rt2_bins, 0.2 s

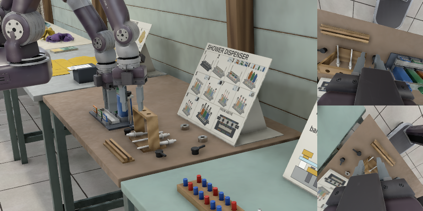R 318 -405 172, -1 0 -100, -84 54 1, 38. L 308 -206 125, -1 1 -100, -4 100 1, 30. Base. Camera -172 -1864 615, 35 89 -28, 92 -39 -7

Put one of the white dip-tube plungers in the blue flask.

0 128 128 128 128 128 128 151 124 115 125 129 128 120 173 128 128 128
